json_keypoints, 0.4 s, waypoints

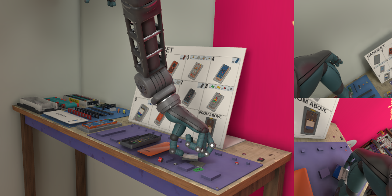R 242 -550 9, -11 -8 -99, 55 -84 1, 21, tips 17 21 107, 17 71 108, 6 44 67, -10 40 59. L 340 -21 445, 0 0 -100, -100 0 0, 96, tips 15 12 123, 21 -106 124, 4 -106 125, -13 -107 122. Base. Camera -343 -997 296, 68 71 -18, 73 -69 2
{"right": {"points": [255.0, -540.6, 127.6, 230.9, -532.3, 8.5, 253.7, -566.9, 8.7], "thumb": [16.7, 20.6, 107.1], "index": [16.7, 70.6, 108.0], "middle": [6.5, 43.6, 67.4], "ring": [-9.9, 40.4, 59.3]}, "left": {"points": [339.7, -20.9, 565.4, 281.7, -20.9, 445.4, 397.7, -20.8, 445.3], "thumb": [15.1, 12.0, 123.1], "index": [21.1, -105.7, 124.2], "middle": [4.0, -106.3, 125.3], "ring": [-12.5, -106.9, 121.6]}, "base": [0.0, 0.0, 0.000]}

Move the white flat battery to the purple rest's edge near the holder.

{"right": {"points": [255.1, -540.6, 141.7, 234.9, -538.7, 22.7, 249.9, -561.0, 22.8], "thumb": [16.7, 28.7, 104.5], "index": [17.9, 61.8, 104.7], "middle": [6.5, 43.7, 63.5], "ring": [-9.9, 41.6, 56.6]}, "left": {"points": [340.0, -20.9, 565.4, 282.0, -20.8, 445.4, 398.0, -20.8, 445.4]}, "base": [-0.5, 0.0, 0.000]}
